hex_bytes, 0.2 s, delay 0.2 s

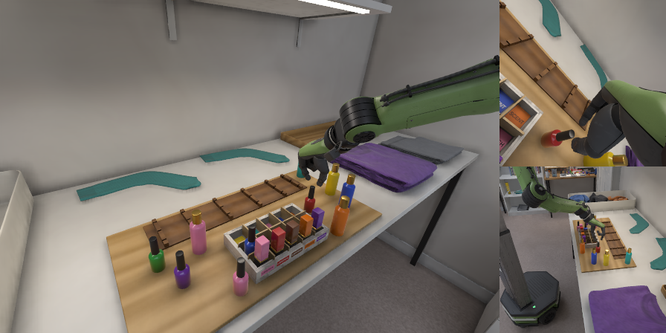R 182 303 540, 22 96 17, -61 0 80, 12, tips 15 28 124, 15 66 126, 7 44 74, -10 40 66. Base. Camera 418, 2 45 89, 100 -3 0

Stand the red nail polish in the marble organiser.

80E8058437E780679FE16800800800800800800800800800800800800800800800
